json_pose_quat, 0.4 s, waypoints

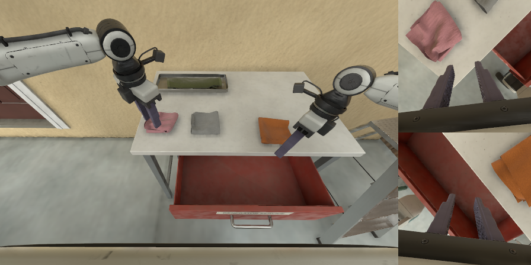R 417 -283 881, -12 24 -96, 62 -74 -26, 38. L 501 162 941, 8 -2 -100, -63 -77 -4, 41. Base. Head 0 52. Camera 145 0 1327, 62 0 -79, 0 -100 0
{"right": {"position": [0.417, -0.283, 0.881], "rotation": [0.132, -0.933, -0.334, 0.016], "gripper": 0.038}, "left": {"position": [0.501, 0.162, 0.941], "rotation": [0.005, -0.940, 0.338, -0.043], "gripper": 0.041}, "base": [0.000, 0.000, 0.000], "head": [0.002, 0.907]}

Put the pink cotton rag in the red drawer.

{"right": {"position": [0.482, -0.279, 0.886], "rotation": [0.053, -0.980, -0.190, 0.024], "gripper": 0.041}, "left": {"position": [0.543, 0.143, 0.915], "rotation": [0.022, -0.982, 0.181, -0.042], "gripper": 0.042}, "head": [0.002, 0.908]}
